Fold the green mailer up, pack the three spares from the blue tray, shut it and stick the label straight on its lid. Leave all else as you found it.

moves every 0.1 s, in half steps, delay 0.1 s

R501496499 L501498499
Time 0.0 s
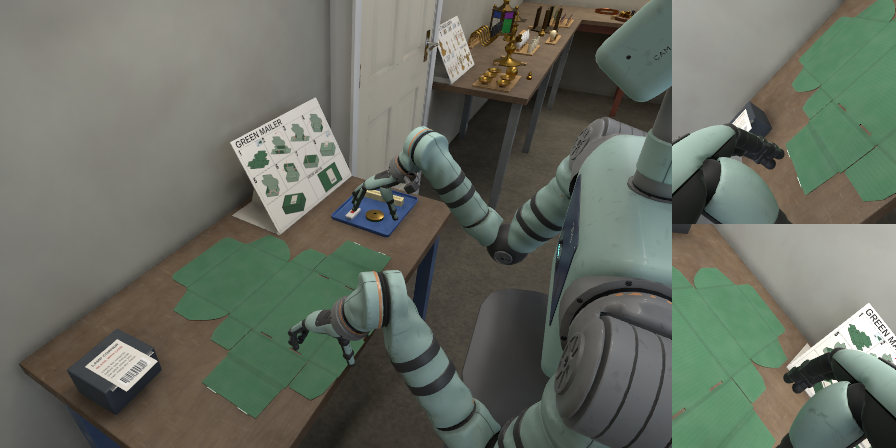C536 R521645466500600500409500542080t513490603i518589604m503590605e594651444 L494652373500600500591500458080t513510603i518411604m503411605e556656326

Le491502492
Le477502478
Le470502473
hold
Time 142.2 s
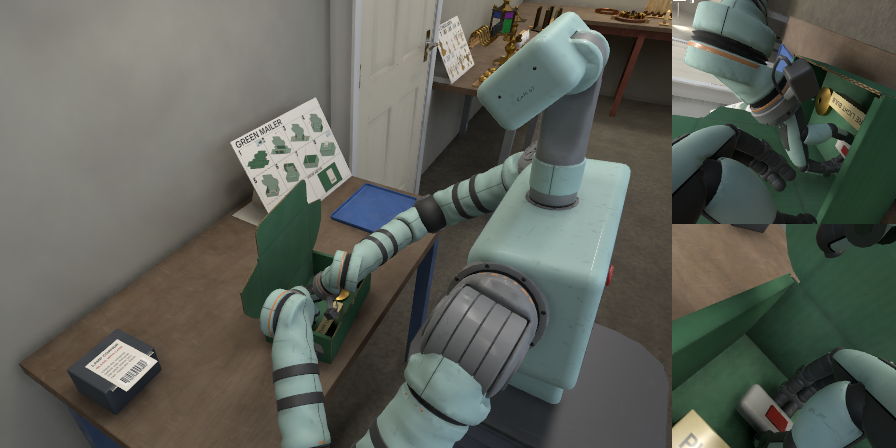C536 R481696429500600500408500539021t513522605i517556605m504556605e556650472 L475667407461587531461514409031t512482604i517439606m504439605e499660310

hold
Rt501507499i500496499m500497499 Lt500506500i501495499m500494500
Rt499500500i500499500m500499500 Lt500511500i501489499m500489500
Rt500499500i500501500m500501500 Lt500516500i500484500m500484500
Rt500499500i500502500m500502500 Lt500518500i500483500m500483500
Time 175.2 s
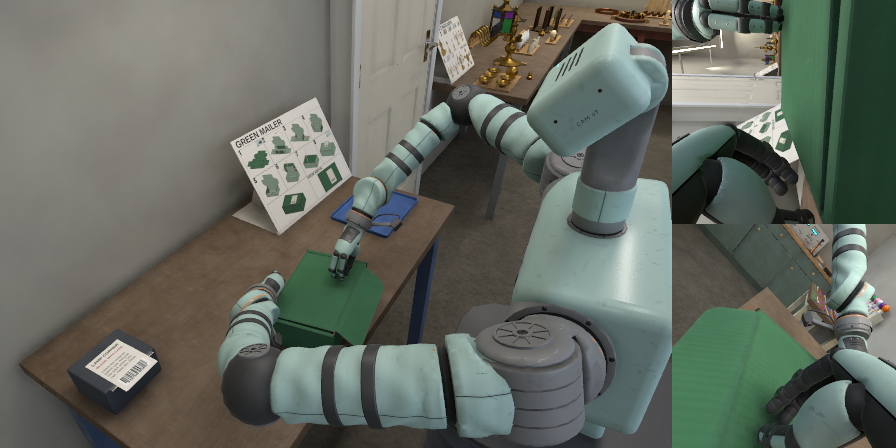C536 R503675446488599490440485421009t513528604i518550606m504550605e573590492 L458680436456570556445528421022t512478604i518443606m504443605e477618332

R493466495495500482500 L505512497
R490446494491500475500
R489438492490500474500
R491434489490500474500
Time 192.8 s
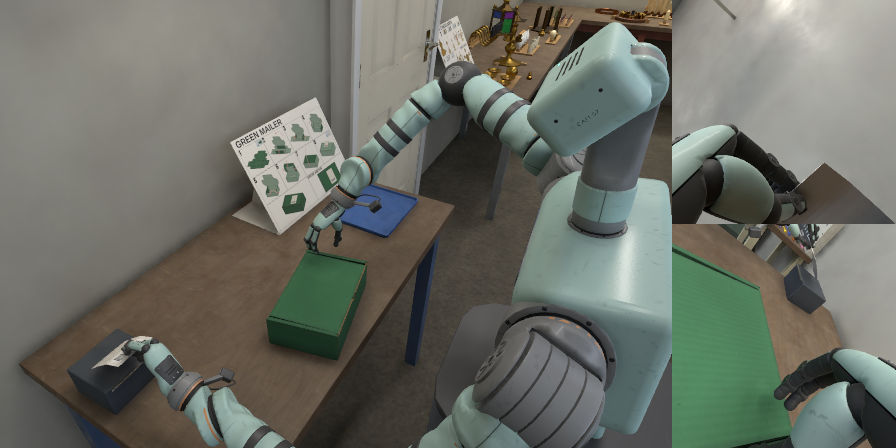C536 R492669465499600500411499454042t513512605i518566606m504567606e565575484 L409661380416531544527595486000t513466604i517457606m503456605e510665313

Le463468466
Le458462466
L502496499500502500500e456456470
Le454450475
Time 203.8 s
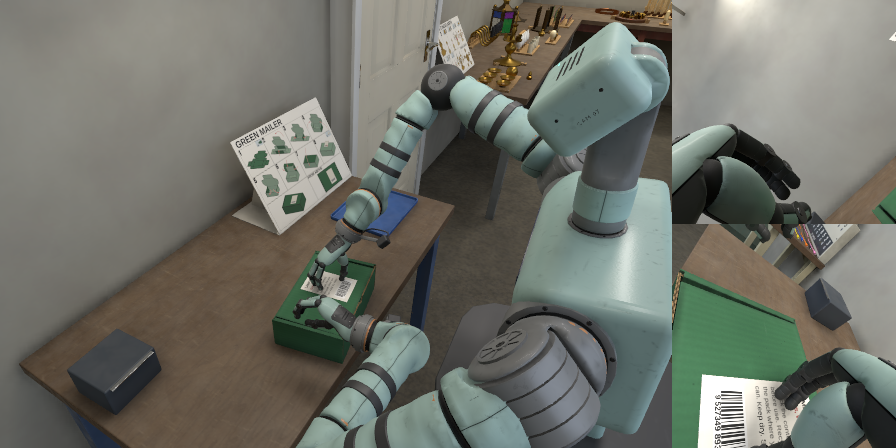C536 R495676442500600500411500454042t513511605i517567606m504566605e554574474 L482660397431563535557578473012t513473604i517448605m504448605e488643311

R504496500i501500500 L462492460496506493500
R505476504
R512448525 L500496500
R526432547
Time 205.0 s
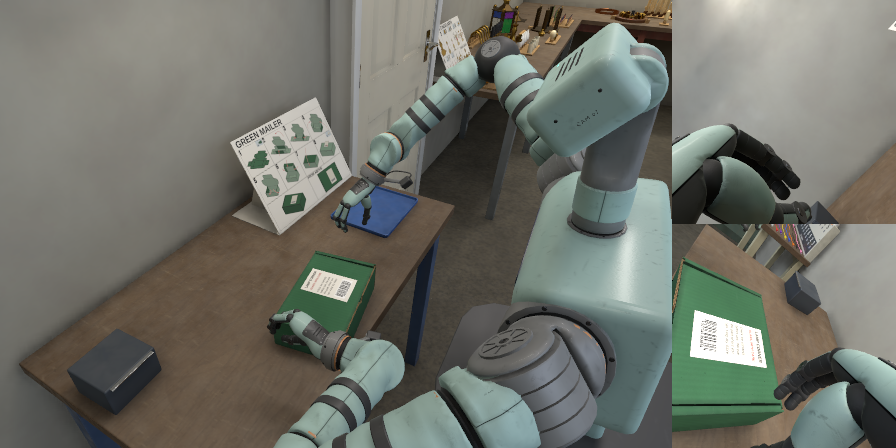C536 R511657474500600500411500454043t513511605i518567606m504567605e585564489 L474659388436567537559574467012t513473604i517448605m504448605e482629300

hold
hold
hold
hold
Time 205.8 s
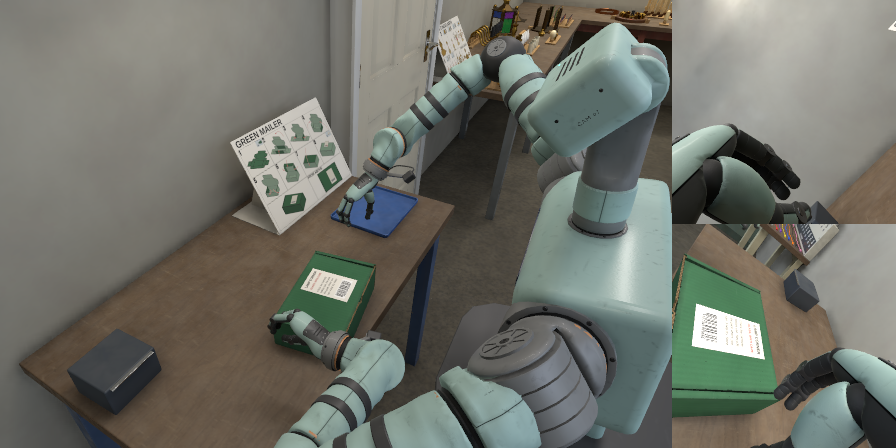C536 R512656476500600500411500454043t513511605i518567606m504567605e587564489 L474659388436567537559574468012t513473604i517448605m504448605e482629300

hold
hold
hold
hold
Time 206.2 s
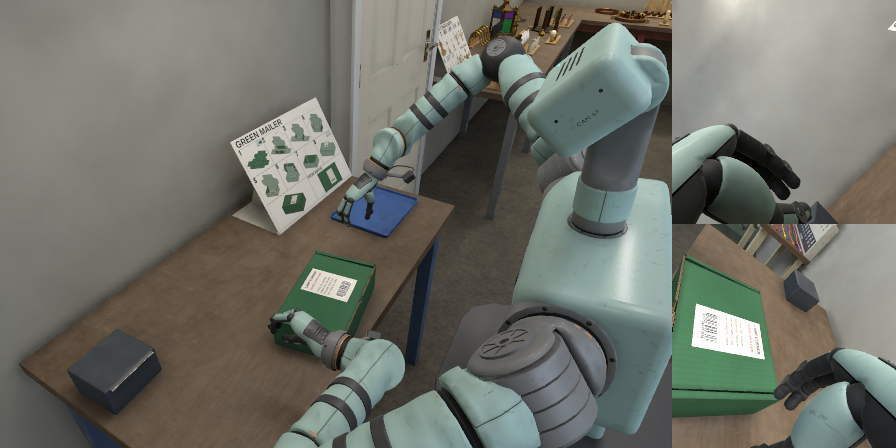C536 R512656476500600500411500454043t513511605i518567606m504567605e587564489 L474659389436567537559574468012t513473604i517448605m504448605e482629300

hold
hold
hold
hold
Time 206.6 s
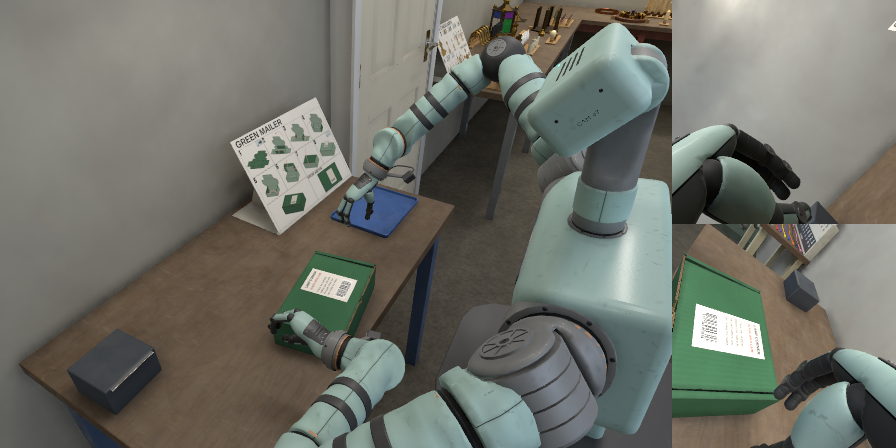C536 R512656476500600500411500454043t513511605i518567606m504567605e587564489 L474659388436567537559574468012t513473604i517448605m504448605e482629300

done
